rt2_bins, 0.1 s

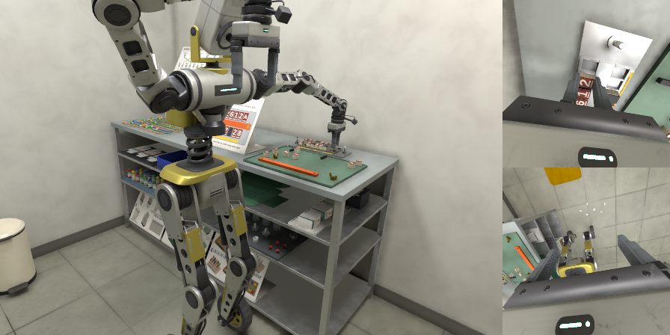R 364 -173 1267, 0 0 -100, 0 -100 0, 110. L 144 768 887, 0 0 -100, 1 -100 0, 25. Base. Camera 839 -754 1326, -60 73 -34, 76 64 2

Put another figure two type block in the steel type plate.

0 128 128 128 128 128 128 0 128 128 128 128 128 128 163 128 128 128
